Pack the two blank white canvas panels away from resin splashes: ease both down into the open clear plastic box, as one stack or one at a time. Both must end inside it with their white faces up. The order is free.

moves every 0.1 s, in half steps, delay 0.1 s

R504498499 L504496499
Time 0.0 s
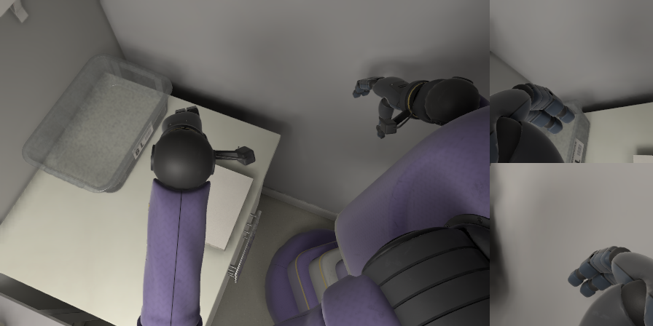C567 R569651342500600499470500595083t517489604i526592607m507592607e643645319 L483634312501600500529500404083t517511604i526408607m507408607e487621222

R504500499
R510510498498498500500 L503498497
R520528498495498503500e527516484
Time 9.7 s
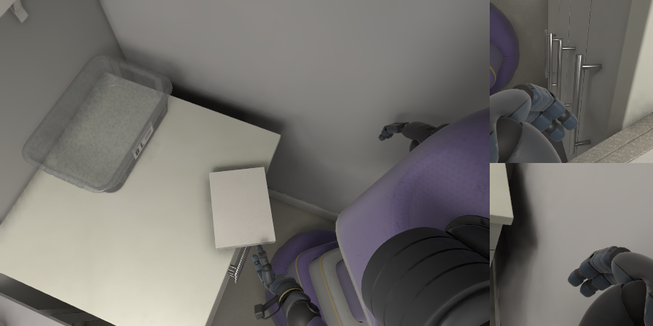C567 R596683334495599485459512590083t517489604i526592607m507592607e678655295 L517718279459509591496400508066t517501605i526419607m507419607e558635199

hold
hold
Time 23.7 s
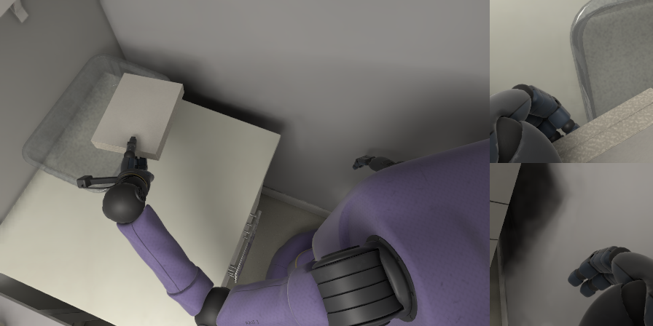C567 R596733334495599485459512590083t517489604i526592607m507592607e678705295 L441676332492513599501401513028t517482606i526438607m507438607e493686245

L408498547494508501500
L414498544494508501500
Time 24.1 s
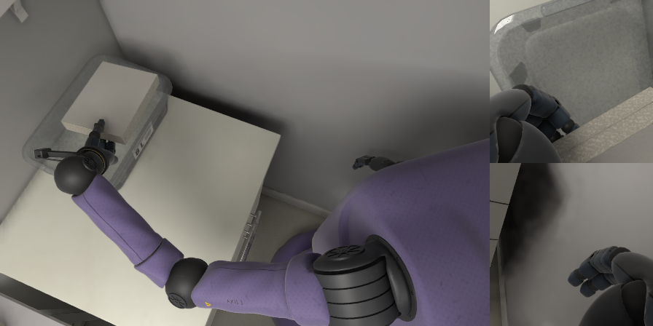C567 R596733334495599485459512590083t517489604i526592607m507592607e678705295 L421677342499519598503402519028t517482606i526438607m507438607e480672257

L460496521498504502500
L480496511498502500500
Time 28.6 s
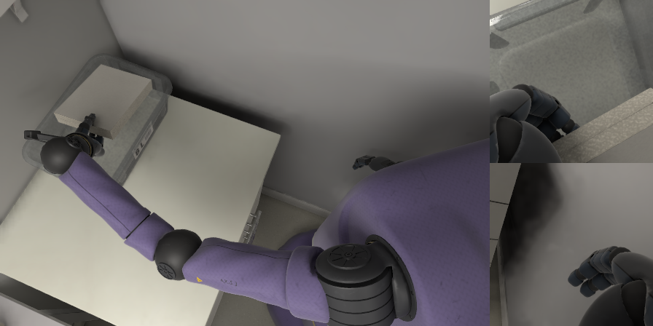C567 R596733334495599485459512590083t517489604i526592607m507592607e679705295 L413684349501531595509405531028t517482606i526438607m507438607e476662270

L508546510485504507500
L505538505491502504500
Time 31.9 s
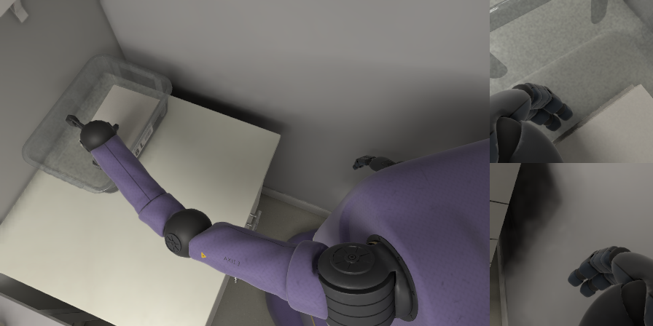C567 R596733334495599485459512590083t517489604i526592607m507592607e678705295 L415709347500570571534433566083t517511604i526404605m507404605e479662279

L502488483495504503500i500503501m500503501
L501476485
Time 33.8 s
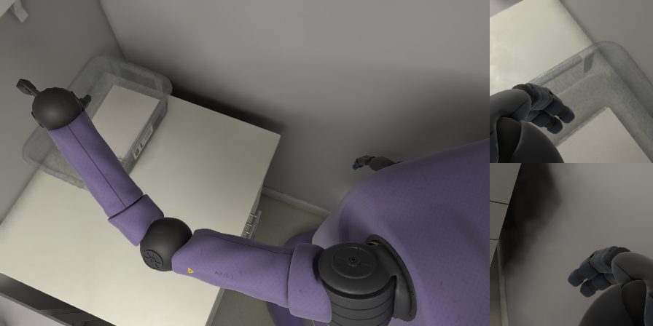C567 R596733334495599485459512590083t517489604i526592607m507592607e678705295 L414666342500565576537430561083t517511604i526408607m507408607e472651272

hold
hold
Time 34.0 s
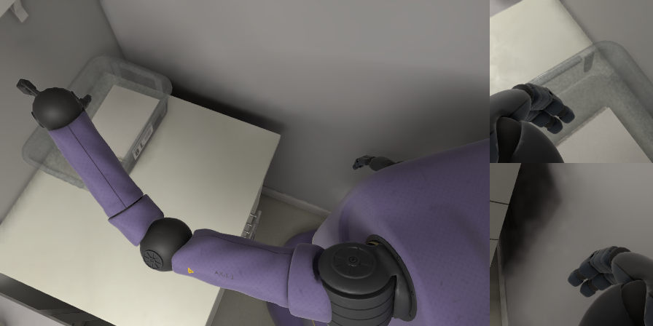C567 R596733334495599485459512590083t517489604i526592607m507592607e678705295 L415666342500565576537430561083t517511604i526408607m507408607e472651272

hold
hold
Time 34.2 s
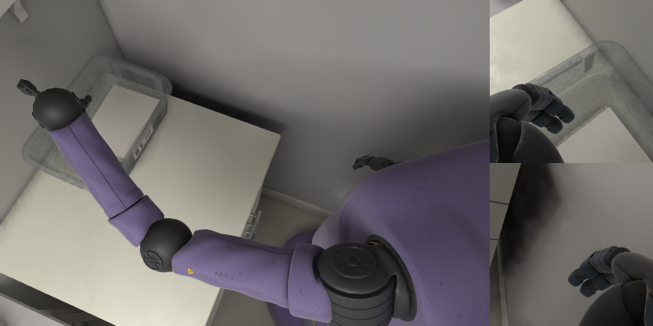C567 R596733334495599485459512590083t517489604i526592607m507592607e678705295 L415666342500565576537430561083t517511604i526408607m507408607e472651272

hold
hold
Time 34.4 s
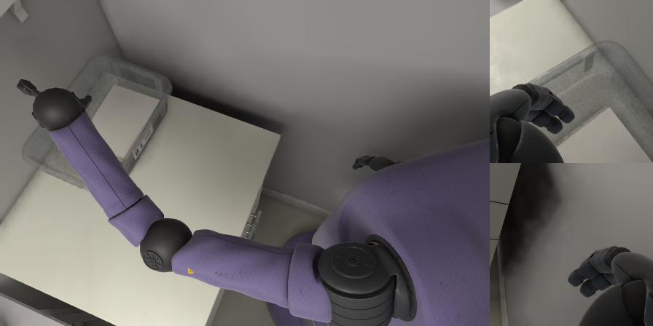C567 R596733334495599485459512590083t517489604i526592607m507592607e678705295 L415666342500565576537430561083t517511604i526408607m507408607e471651272

hold
hold
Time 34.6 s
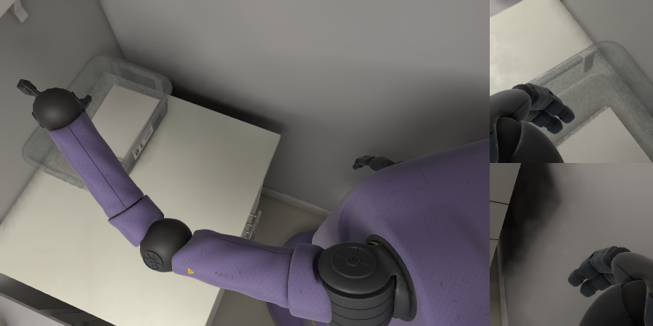C567 R596733334495599485459512590083t517489604i526592607m507592607e678705295 L415666342500565576537430561083t517511604i526408607m507408607e471651272

hold
hold
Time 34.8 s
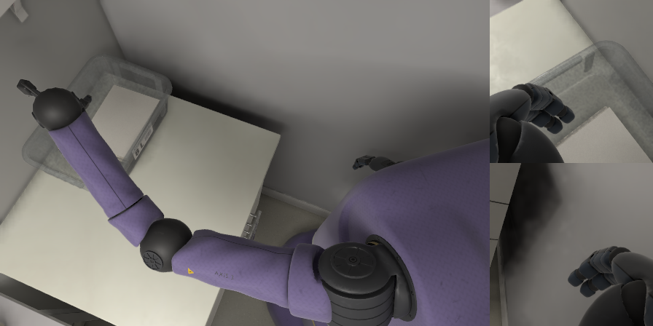C567 R596733334495599485459512590083t517489604i526592607m507592607e678705295 L415666342500565576537430561083t517511604i526408607m507408607e471651272

done
